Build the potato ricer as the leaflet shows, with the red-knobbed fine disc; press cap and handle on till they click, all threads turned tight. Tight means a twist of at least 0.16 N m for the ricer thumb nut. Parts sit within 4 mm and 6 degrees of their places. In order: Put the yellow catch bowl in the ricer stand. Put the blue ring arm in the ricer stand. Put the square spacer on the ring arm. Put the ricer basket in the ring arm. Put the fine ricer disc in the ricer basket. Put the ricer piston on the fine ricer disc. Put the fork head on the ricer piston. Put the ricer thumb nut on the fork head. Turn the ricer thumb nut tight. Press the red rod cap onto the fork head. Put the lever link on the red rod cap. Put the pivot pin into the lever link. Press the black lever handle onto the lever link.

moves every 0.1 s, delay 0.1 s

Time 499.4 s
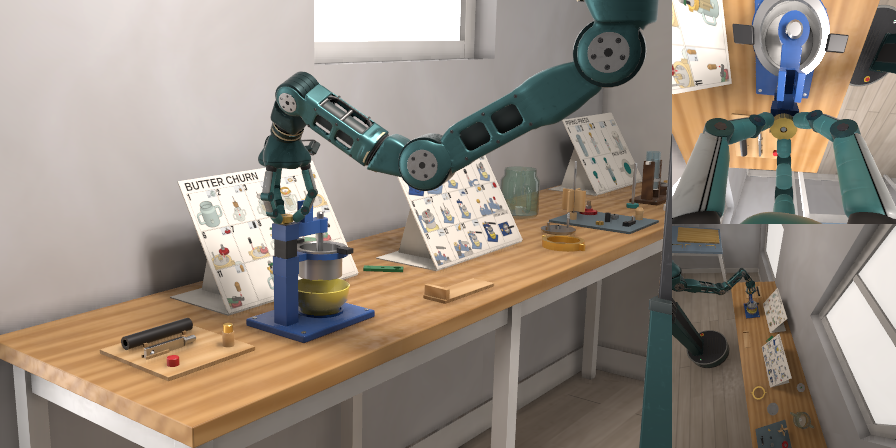C512 R474579662500600499524499403028t500477652i519511652m481511652e537546626

R500500500501548499500t500506498i493496497m508496497
R500500500501530499500t500502499i498499499m502499499
R500500500501508499500t500499500i501501500m499500500
R500500500500481499500t500498500i501501500m498501500
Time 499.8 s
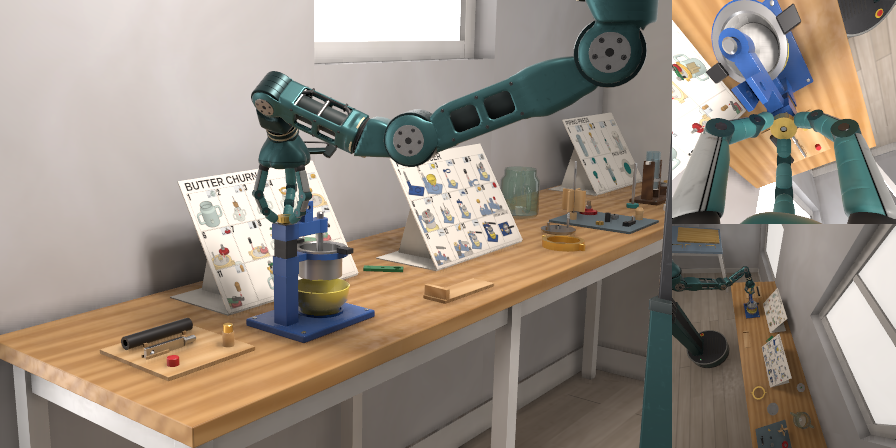C512 R474579662500600500481500402029t500477652i520512652m481511652e532538625

R501500500499461500500t500498500i502501500m498501500
R501500500500451500500t500498500i502501500m497502500
R501500500500449500500t500498500i502501500
R500500500500449501500t500498500i502501500m497502500
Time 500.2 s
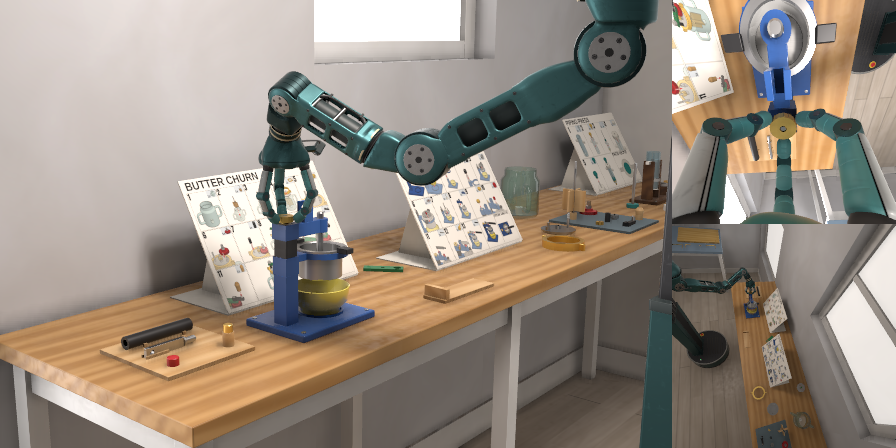C512 R474579661501600500543499410035t500474652i522513652m478513652e538549626

R500500501500453501500t500502501i499499501m501499501
R500500501500471501500t500503499i497498499m504498499
R501500501500493500500t500509497i488493496m513493495
R501500500500520500500t500501500i499499500m502499500
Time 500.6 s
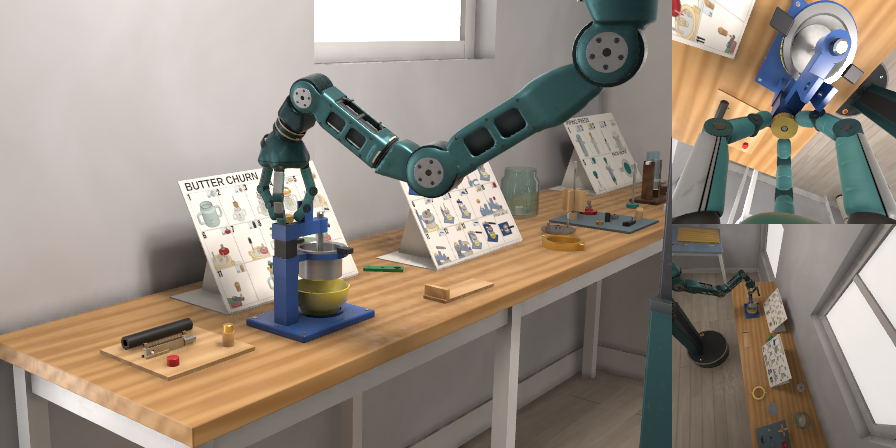C512 R474579662500600500577500436029t500477651i520511651m481511652e542552628

R500500500500540500500t500506498i494496497m507496497
R499500500500549500500t500509497i490494496m511494495
R499500500500551500500t500508497i491495496m510494495
R500499500500551500500t500506498i493496497m507496497
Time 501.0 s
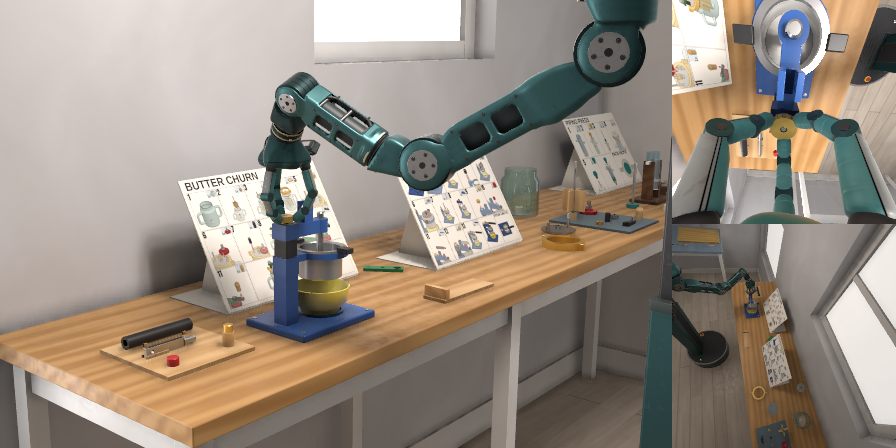C512 R474579662500600499524499403027t500478652i519511651m482510651e537546625

R500499500500548499500t500504499i495497498m505497498
R501499500501530499500t500502499i498499499m501499499
R501499500501507500500t500499500i501500500m499500500
R500500500500481500500i501501500m499501500
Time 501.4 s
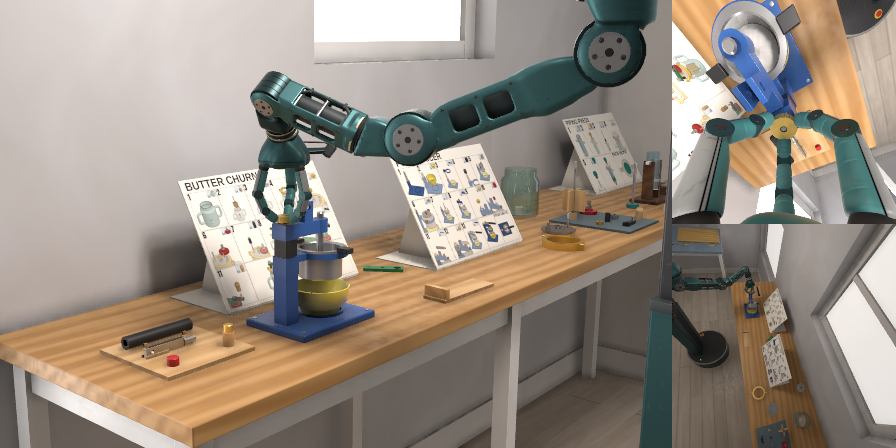C512 R474579662500600500481500402029t500477652i520511652m481511651e532538625

R500500500499461500500t500498500i502501500m499501500
R501500500500451500500t500498500i502501500m498501500
R501500500500449500500t500498500i502501500
R500500500500450500500m498501500
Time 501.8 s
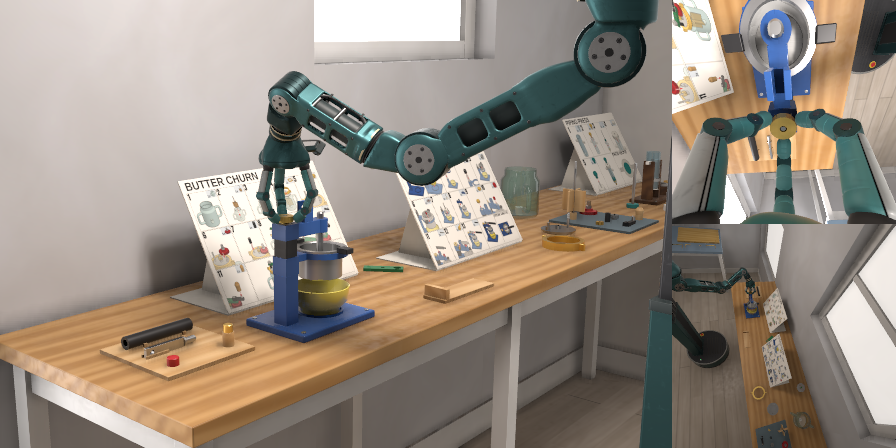C512 R474579662501600500543499410033t500474652i522513652m479512652e538549626

R500500501500453501500t500498500i502501500m497502500
R500500501500470501500
R500500501500488501500i502501501m498501501
hold
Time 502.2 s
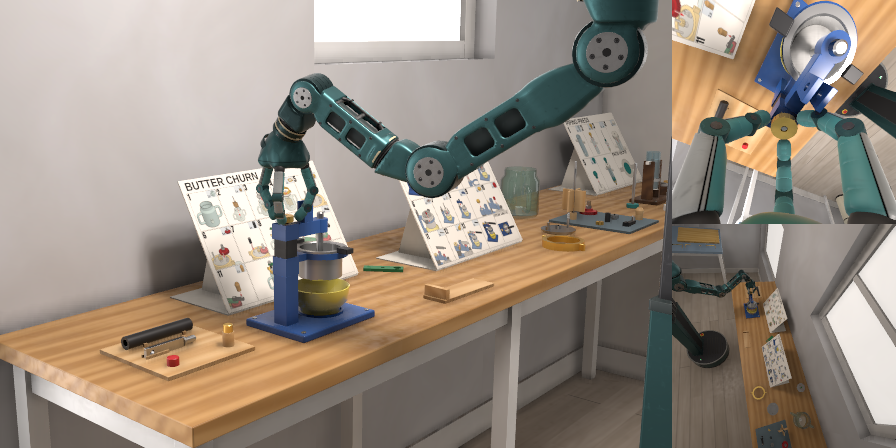C512 R474579662500600500578500438038t500472652i523514652m476514652e542552628

Rm499501501
Rt500502500i498499500m502499500
Rt500504500i496497500m504497500
hold
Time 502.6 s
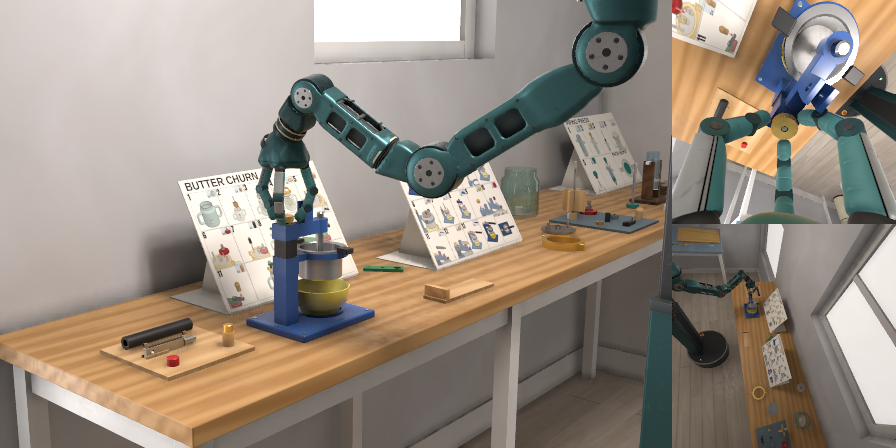C512 R474579662500600500578500438036t500474652i523513652m477513652e542552628

Rt500504500i496498500m504498500
Rt500504501i496497500m504497500
Rt500504501i495497500m504497500
Rt500503499i495497498m505497498
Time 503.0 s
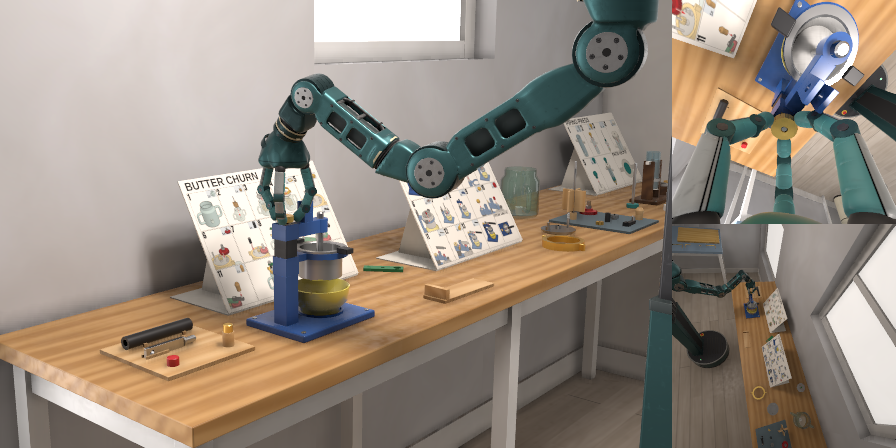C512 R474579662500600500578500438028t500478653i520511653m481511653e542552629

Rt500512494i484491491m516491491
Rt500520489i474485483m526485483
Rt500522488i471483481m528484481
R500499500500502500500i472484481
R500499500500512500500
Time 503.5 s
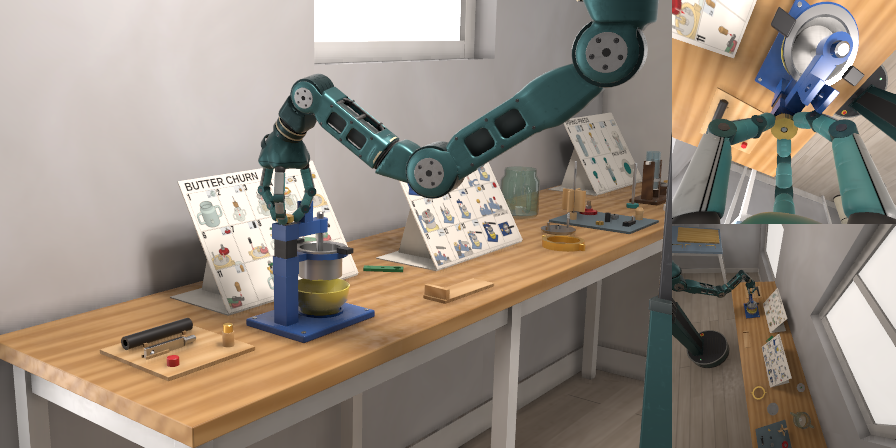C512 R474579662500600500578500438025t500480652i518511652m482510652e542552628

R500499500500522500500
R500499499500528500500
R500499499500529500500
R500499499500530500500
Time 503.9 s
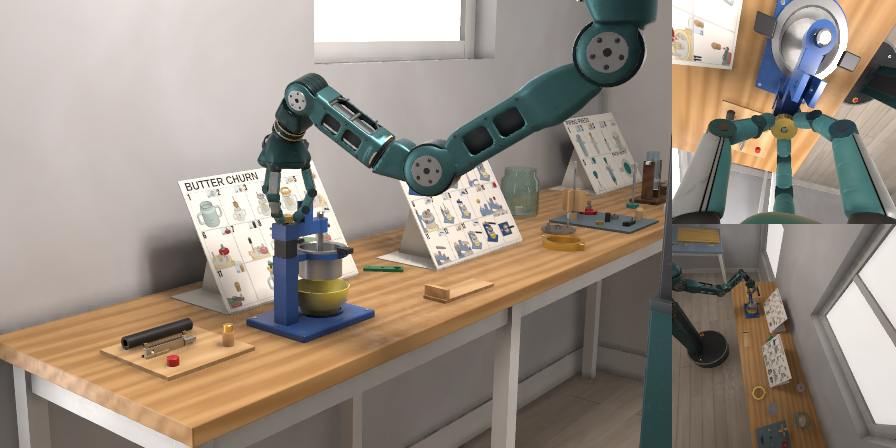C512 R474579662500600500556500417025t500479652i519511652m482510652e539550626

R501499500500528499500
R502499500500518499500m524486484
R502499500500508500500
hold
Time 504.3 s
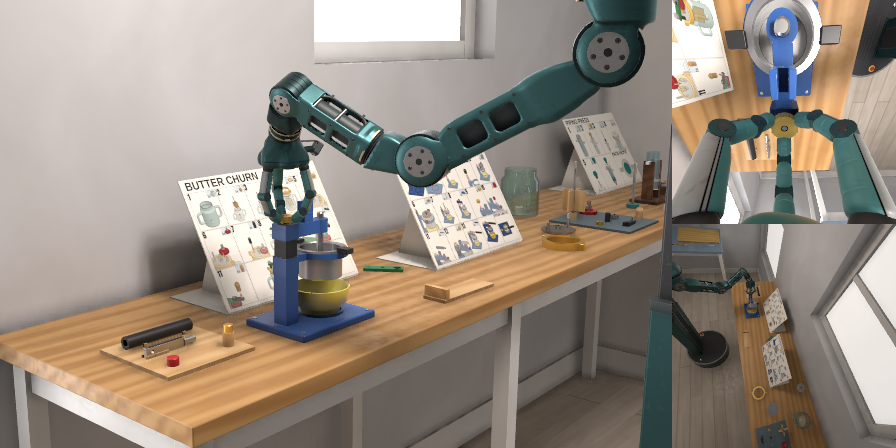C512 R474579662500600500528500404024t500479652i519511652m484509651e537547625

hold
Rt500517492i478487487m519489489
Rt500506498i492495497m507496497
Rt500499500i501500500m499500500
Rt500499500i501501500
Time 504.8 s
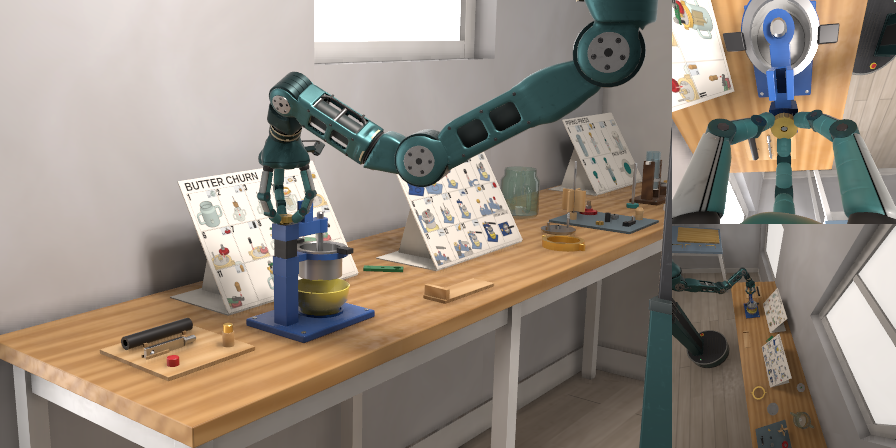C512 R474579662500600500527500404027t500478652i519511653m482510652e537547625

Rt500499500i502501500m499500500
Rt500498499m499500499
Rt500496500i504502500m496502500
Rt500495500m495503500
Rt500497501
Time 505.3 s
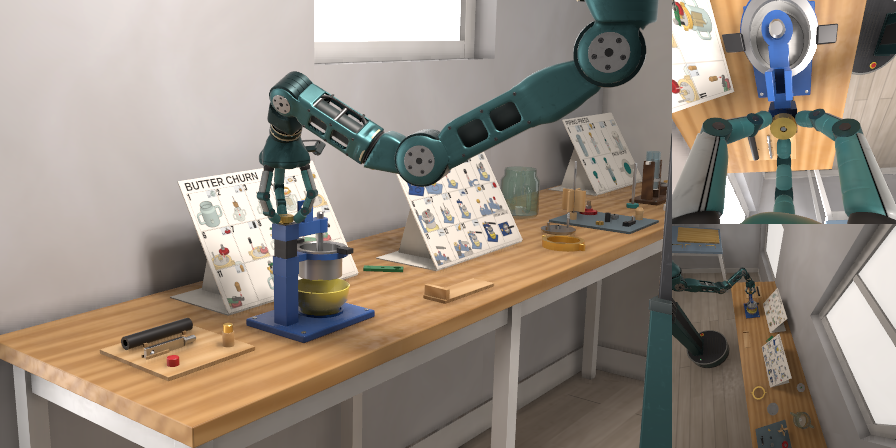C512 R474579662500600500527500404036t500473652i523513652m478513652e537547625

Rt500499500
R500500500500497500500
R500500500500482500500
R500500500500467500500
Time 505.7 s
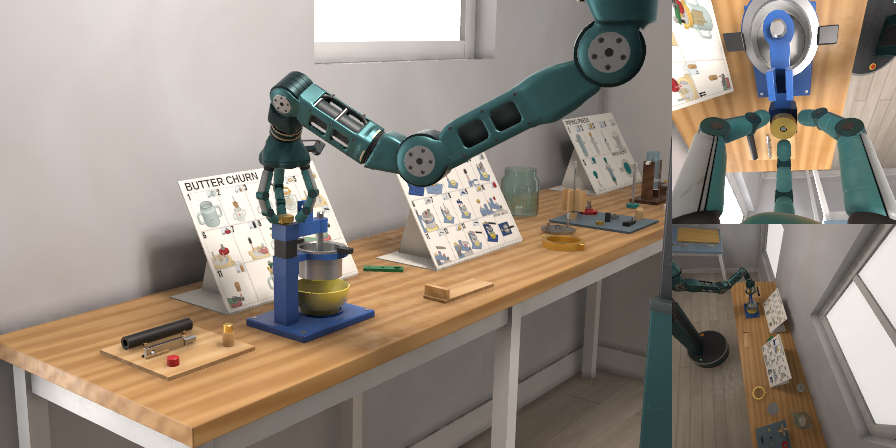C512 R474579662500600500536500407039t500472652i524514652m476514652e538548626

R500500500500459500500
R500500500500460500500
R500500501500474501500
hold
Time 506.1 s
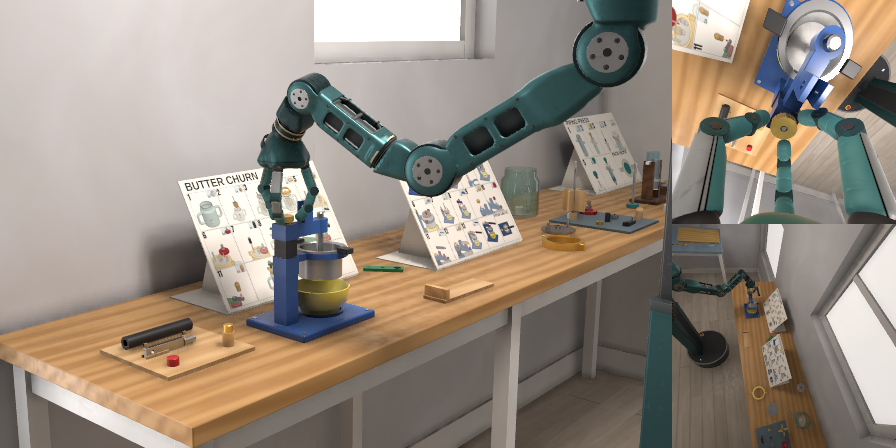C512 R474579662500600500578500437039t500472652i524514652m476514652e542552628

hold
R500500500500500500500
hold
hold
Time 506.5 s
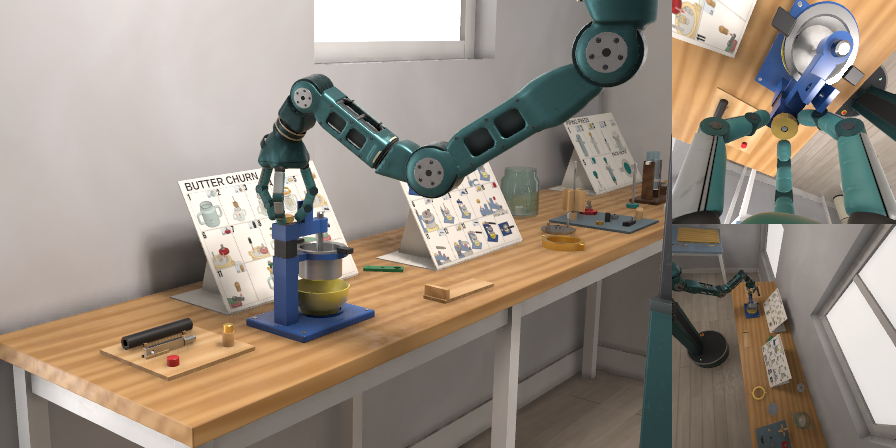C512 R474579662500600500578500438039t500472652i524514652m476514652e542552628

Rt500502500i498499500m502499500
Rt500505500i496497500m503498500
hold
Rt500505500i496497500m503498500
Rt500505500i496497500m503498500
Rt500500501i499500500m503498500
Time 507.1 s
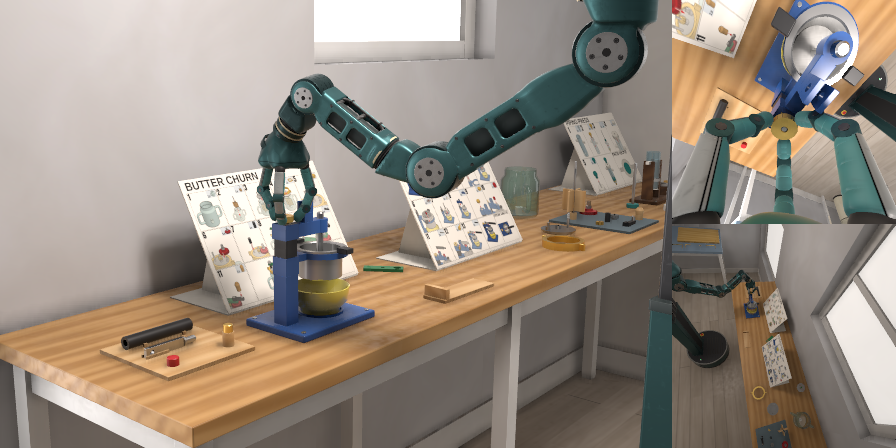C512 R474579662500600500578500438030t500477653i520512653m479512652e542552629

Rt500499500m503498501
Rt500502499i497498499m501500500
Rt500512495i486492494m511494495
R500500500t500519492i478487488m519489489
R500500500500502500500t500518492i478487487m520489488
R500499499500512500500
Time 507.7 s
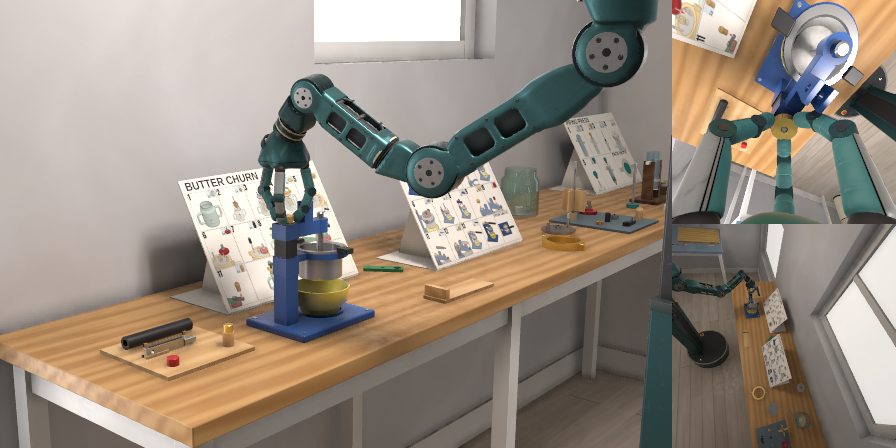C512 R474579662500600500578500438025t500479652i519511653m482510652e542552628

R500499499500522500500t500519491i476486486m522487487
R500499500500528500500t500518491i477487487m520488488
R500499499500529500500t500520490i475486484m523487486
R500499499500529500500t500522488i472484481m526485483
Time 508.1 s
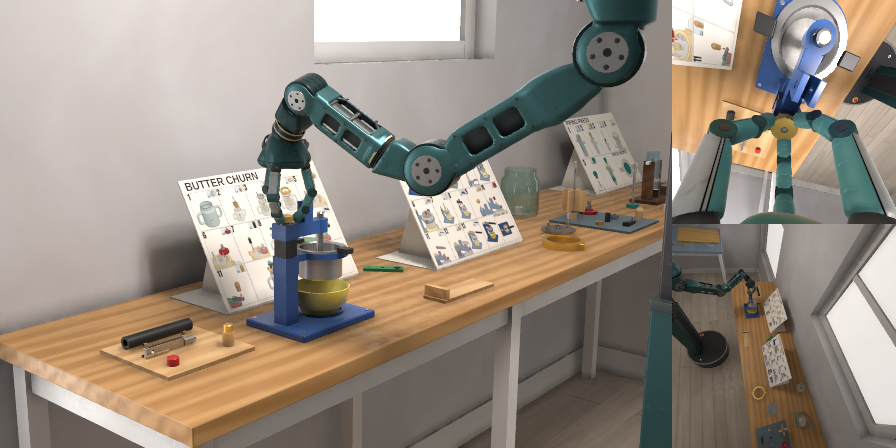C512 R474579662500600500555500417026t500479652i519511652m482511652e539550626

R501499499500528500500t500524487i470483480m527485482
R501499499500519500500t500523488m526485483
hold
hold
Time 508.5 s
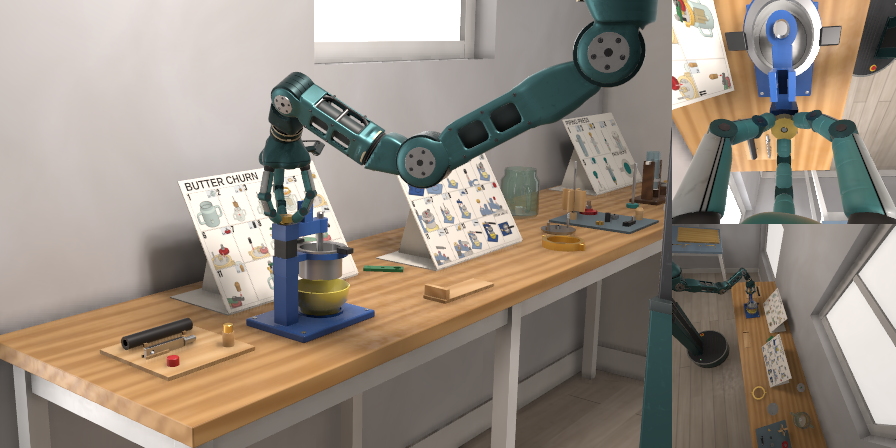C512 R474579662499600500527500404024t500480652i518511652m482510651e537547625

hold
Rt500512495i484491492m514492493
Rt500499500i499500500m501500500
Ri501500500m499500500
Rt500499500i501501500m499501500
Rt500499499i501501499m499501499
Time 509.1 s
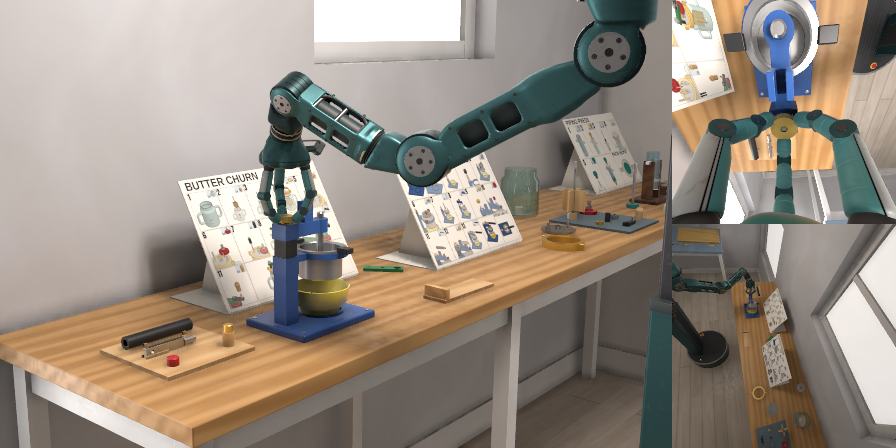C512 R474579662500600500527500404029t500477653i520512653m481511652e537547625

Rt500498499i502501499m498501499
Rt500494499i506503499m494503500
Rt500494500i505503500m495503501
hold
Rm498501501
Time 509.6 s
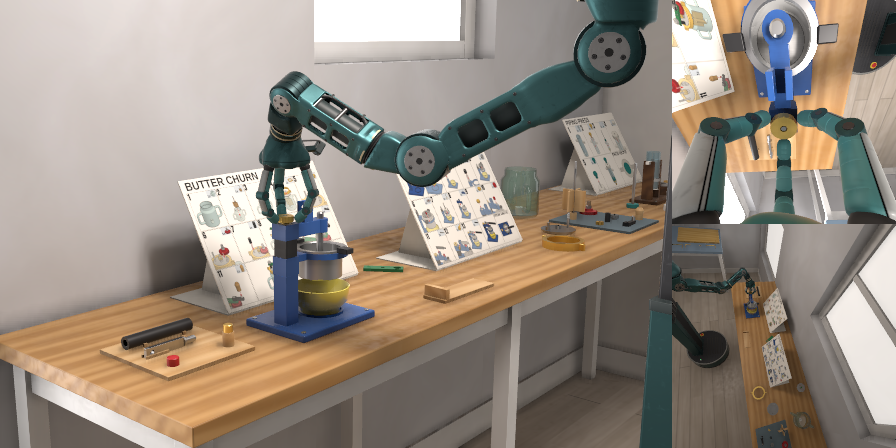C512 R474579662500600500527500404040t500471652i525514652m476514652e537547625

hold
hold
R500487500
R502473501500501500500
R510465504503504505500
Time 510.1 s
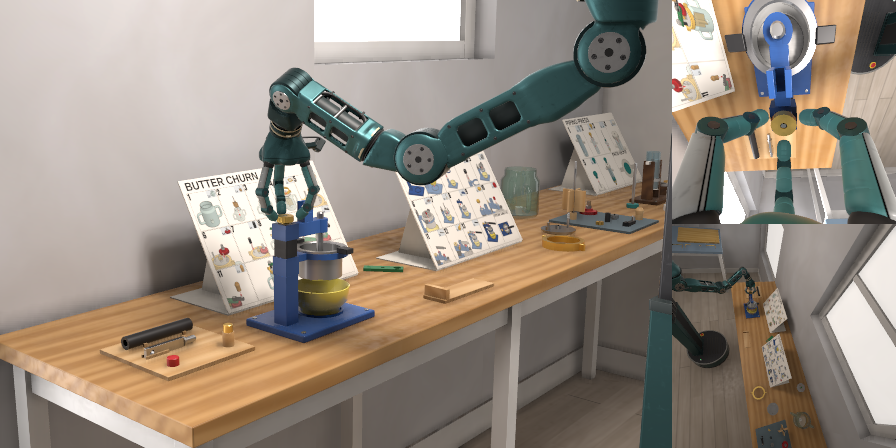C512 R474574662500600500526500404042t500470652i526515652m475515653e536545626

R521468509505508509500
R535479515505510510500
R545489520504510509500
R551497523503509506500
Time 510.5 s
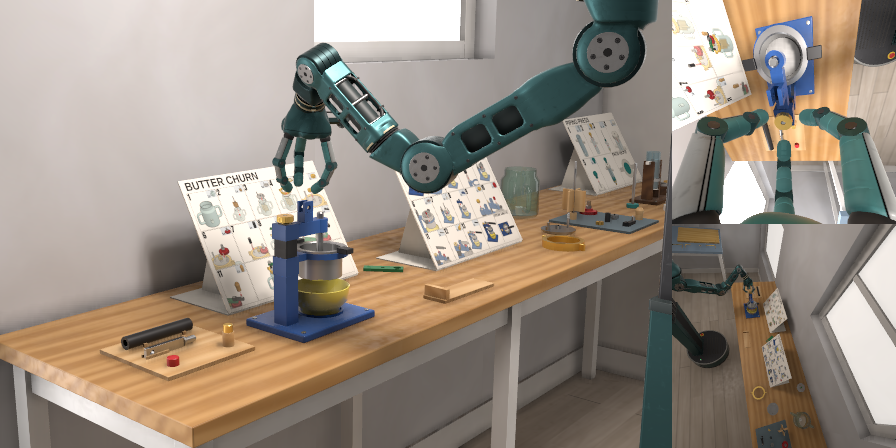C512 R487564668486599508513510401042t500470652i526515652m475515653e542553628

R551501523503508503500
R550505523502508501500
R550508523501507500500
R550510523500507499500
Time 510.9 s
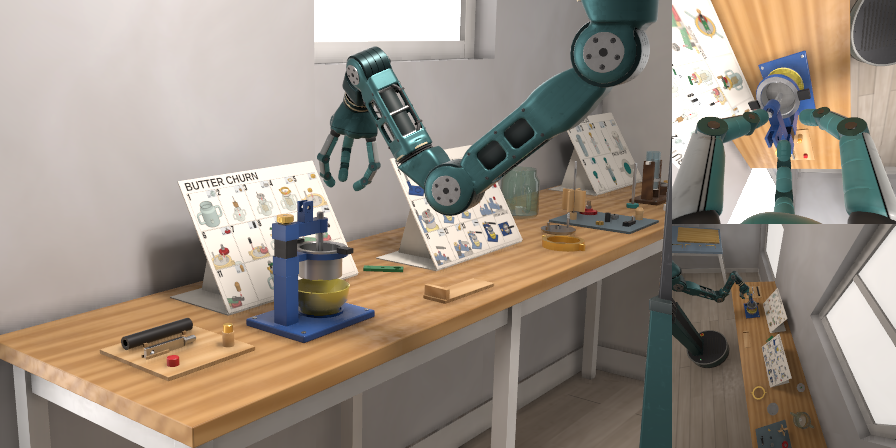C512 R508565678483598512502513401042t500470652i526515652m475515653e554563632

R549512522500507498500
R547516522499507496500
R545520522498507495500
R543525521496508495500
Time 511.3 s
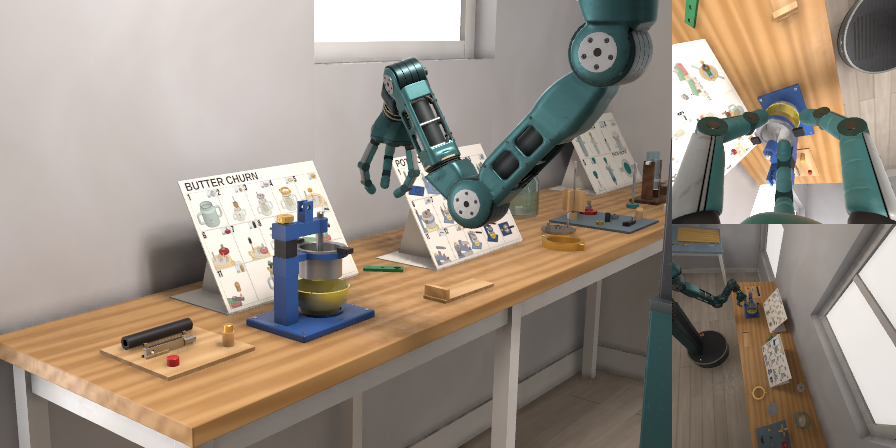C512 R528572687488599512492511401042t500470652i526515652m475515653e565569636

R539530519495508495500
R532536515494508494500
R525540512493508494500
R515536508494506495500
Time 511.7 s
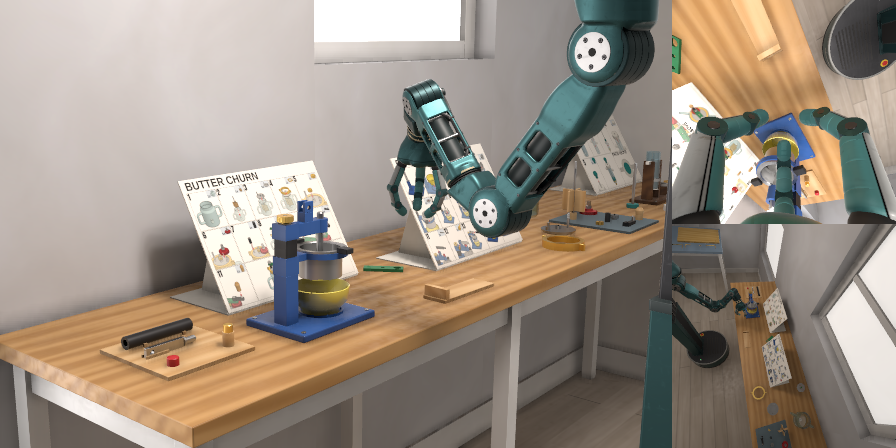C512 R542586694497600504481503402042t500470652i526515652m475515653e574573637

R506527504496504497500
R501514501498502498500
hold
hold
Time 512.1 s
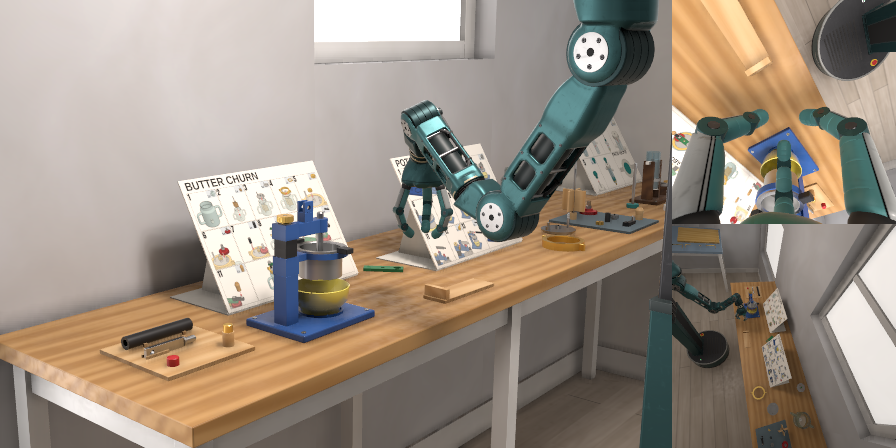C512 R544594695501600500478500403042t500470652i526515652m475515653e575574637

hold
hold
B499500502
B498500508
R500500499 B495500517
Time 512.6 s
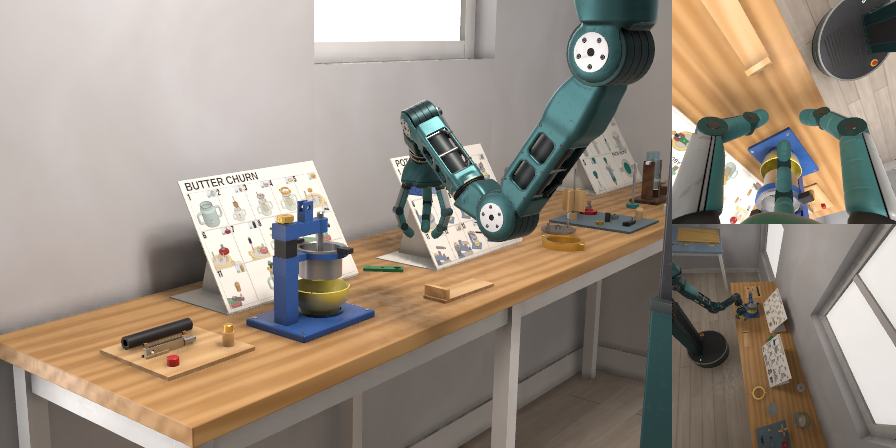C512 R543594694501600500478500402042t500470652i526515652m475515653e575574636

B493500527
B490500535
B488500543
R499500499 B485499551
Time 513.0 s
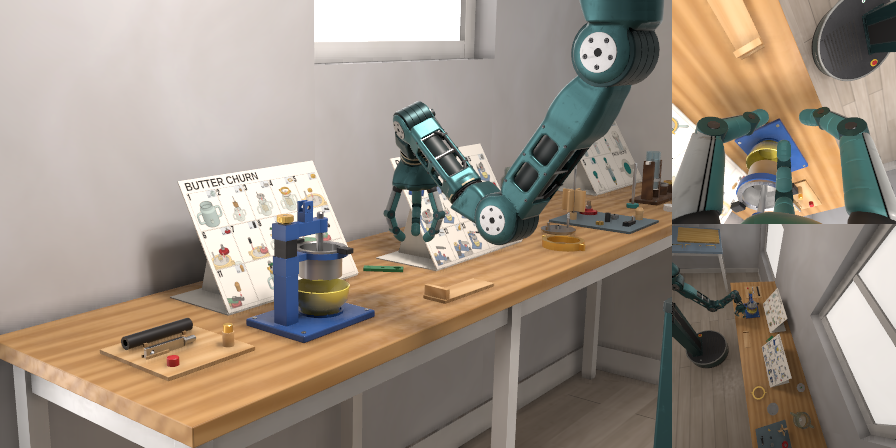C512 R536594683501600500488500401042t500470652i526515652m475515653e574574629

B484499559
B482499564
B480499569
B479499575
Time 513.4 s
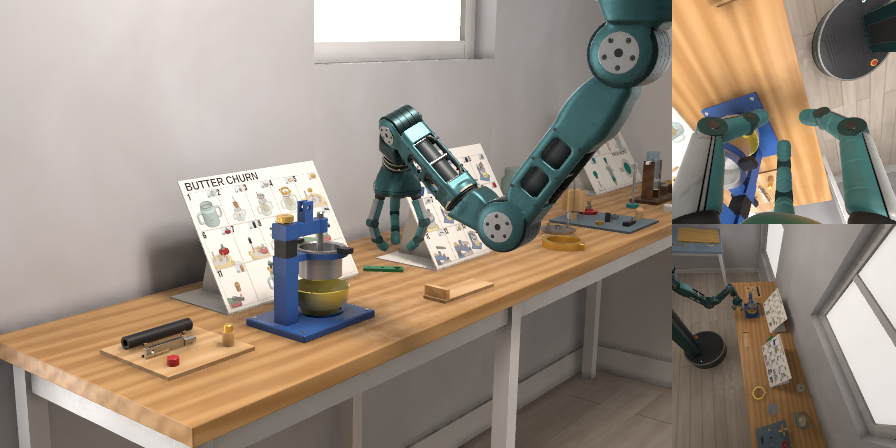C512 R526594661501600500506500400042t500470652i526515652m475515653e573574615

R501499499 B478498580
B477498582
B476498583
B476498584
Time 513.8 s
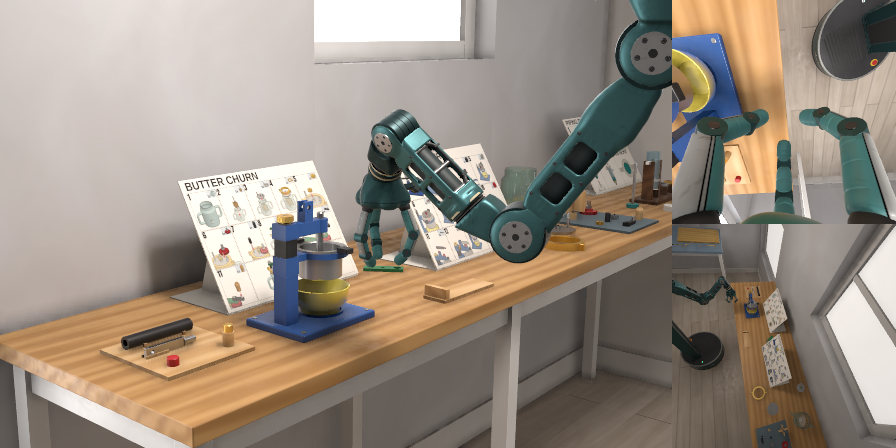C512 R519594631501600501530500405042t500470652i526515652m475515653e575574597

B476498584
B477498583
B478498581
B478498578
